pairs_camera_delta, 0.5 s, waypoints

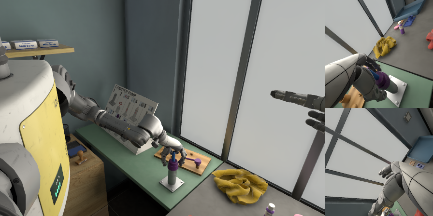R 275 -13 410, -29 -32 90, 87 31 39, 104, tips 9 -10 133, 25 112 135, 7 113 135, -11 113 131. L 48 256 950, -4 91 41, -97 6 -24, 57, tips 13 -14 134, 26 -88 135, 6 -88 135, -11 -44 72. Base. Camera 1598, 4 -91 -41

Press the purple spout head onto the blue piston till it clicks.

R: position x=+0 y=+0 z=+0 index index_x=+0 index_y=+0 index_z=+0 ring ring_x=+0 ring_y=+0 ring_z=+0 | L: position x=+2 y=-26 z=-12 rotation rx=+0.1 ry=+0.0 rz=+0.0 grip=+1 thumb thumb_x=+0 thumb_y=+0 thumb_z=+0 middle middle_x=+0 middle_y=+0 middle_z=+0 ring ring_x=+0 ring_y=+0 ring_z=+0 | base forward=+0 left=+0 turn_left=+0.0
